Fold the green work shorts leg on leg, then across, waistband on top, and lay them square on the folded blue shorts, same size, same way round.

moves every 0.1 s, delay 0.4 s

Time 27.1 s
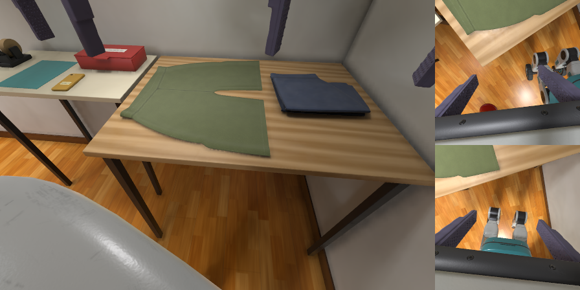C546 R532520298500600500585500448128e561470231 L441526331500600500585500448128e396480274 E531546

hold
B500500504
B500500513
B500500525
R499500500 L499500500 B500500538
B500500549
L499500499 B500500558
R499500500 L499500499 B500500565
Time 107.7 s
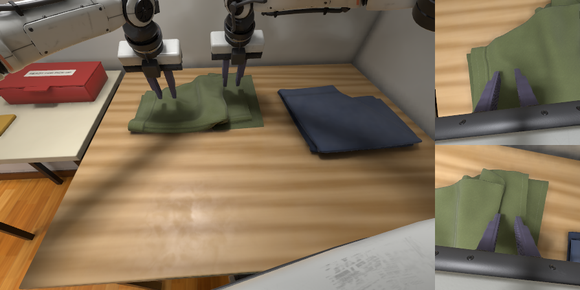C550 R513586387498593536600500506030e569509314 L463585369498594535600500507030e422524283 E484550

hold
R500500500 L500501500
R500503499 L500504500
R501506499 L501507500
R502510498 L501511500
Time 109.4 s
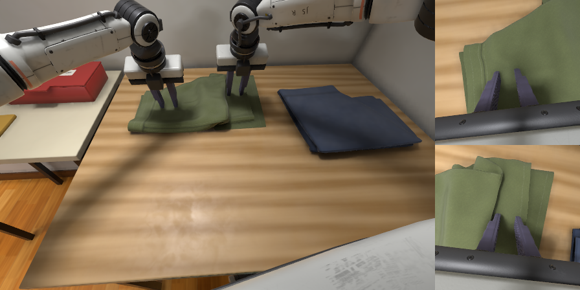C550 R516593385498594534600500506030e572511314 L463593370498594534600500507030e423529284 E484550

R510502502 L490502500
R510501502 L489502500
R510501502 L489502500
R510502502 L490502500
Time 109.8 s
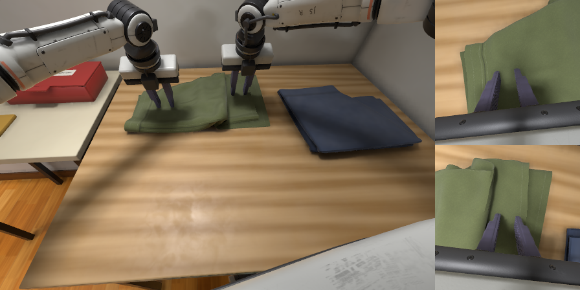C550 R520593386498594534600500506030e575512314 L460593370498594534600500507030e421529284 E484550

R509501502 L490502500
R508501502 L491502500
R508502501 L491502500e496496498
R508501501e503497498 L492502500e496497498
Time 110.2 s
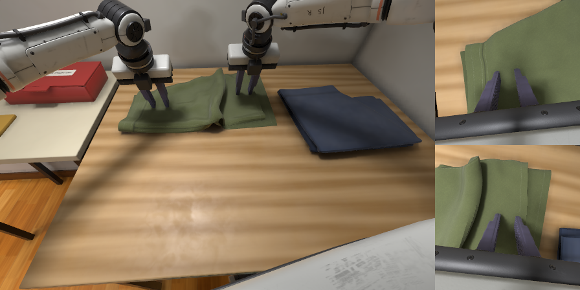C550 R523593386498594534600500506030e578512313 L456593370498594534600500507030e418530283 E484550

R508501502 L492502500
R506501501 L493502500
R505502501 L494502500
L495502500
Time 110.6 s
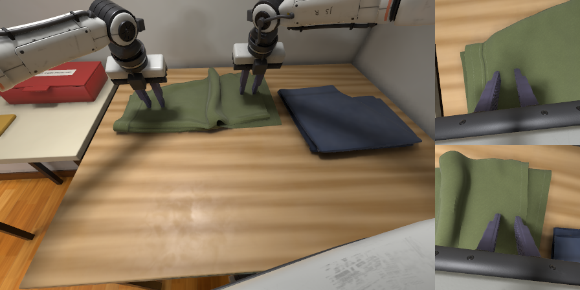C550 R527593387498594534600500506030e581512313 L452593370498594534600500507030e416529282 E484550

R502501501 L496502500
hold
hold
hold
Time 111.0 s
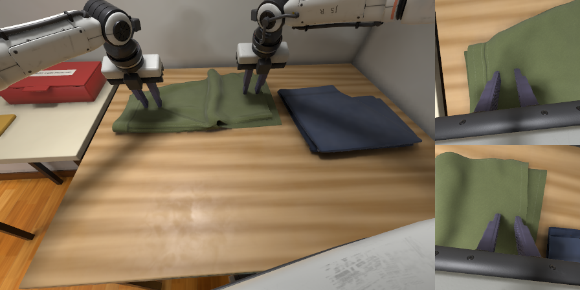C550 R530593387498594534600500507030e582511312 L450593370498594534600499507030e415529282 E484550

L497502500
R501502500
R502502500 L497502500
R504501499e505504500 L496502500
R505501499e507506500 L495502499
R505501499e506506500 L495502499
R504501499 L495502500
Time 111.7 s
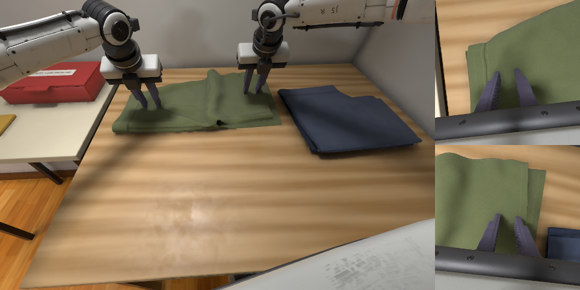C550 R530593387498594534600500506030e582511312 L450593370498594534600499507030e414529281 E484550

R505501499 L495502500
R505501499 L494502500
R505501499 L494502500
R505501499 L495503500
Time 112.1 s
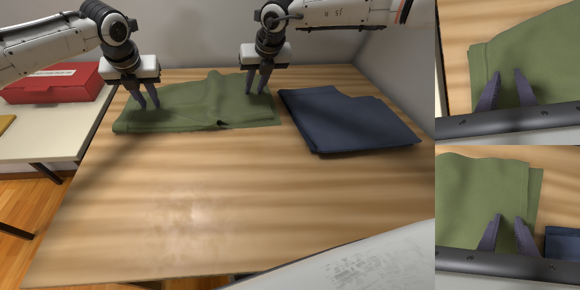C550 R532593387498594534600500506030e585513311 L449593370498594534600499507030e413529281 E484550

R505501499 L495503500
R504501500 L495503500
R503501500 L495503500
R503501500
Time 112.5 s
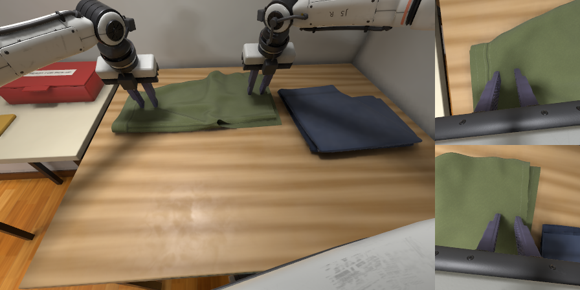C550 R533593386498594534600500506030e587513311 L447593370498594534600499507030e413529281 E484550

L496503499
hold
R500501500 L496503500
hold
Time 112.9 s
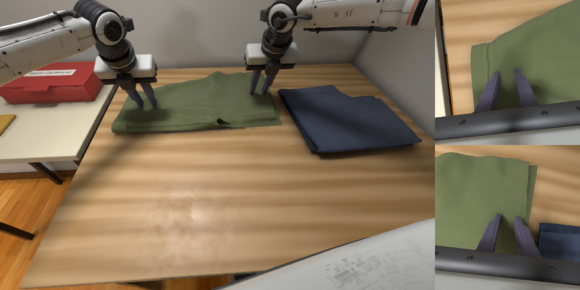C550 R535593386498594534600500506030e588513310 L446593370498594534600499506030e412529280 E484550

hold
R500498500 L498499500
R500494500 L498495499
R499489501 L499489499
